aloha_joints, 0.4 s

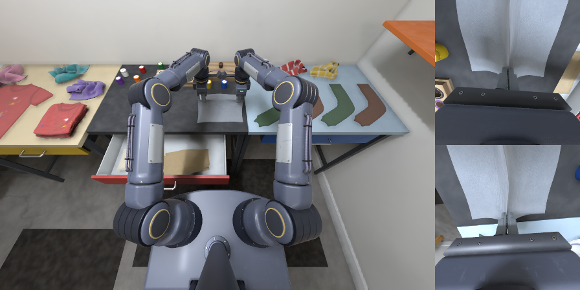R joints -9 62 8 45 -27 78 -71, 651 -114 859, 1 0 -100, 100 0 1, 2. L joints -12 65 9 41 -28 80 -68, 653 76 860, 1 0 -100, -100 0 -1, 2. Torso joints 427. Base. Head 0 60. Camera 41 0 1427, 50 0 -87, 0 -100 0
[-0.207, 1.140, 0.150, 0.719, -0.488, 1.395, -1.187, 0.02, -0.151, 1.088, 0.133, 0.781, -0.475, 1.367, -1.235, 0.02, 0.427, 0.000, 0.000, 0.000, 0.001, 1.048]

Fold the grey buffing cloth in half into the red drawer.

[-0.232, 1.077, 0.150, 0.723, -0.491, 1.417, -1.183, 0.05, -0.175, 1.024, 0.134, 0.785, -0.478, 1.391, -1.232, 0.04, 0.427, 0.000, 0.000, 0.000, 0.001, 1.048]
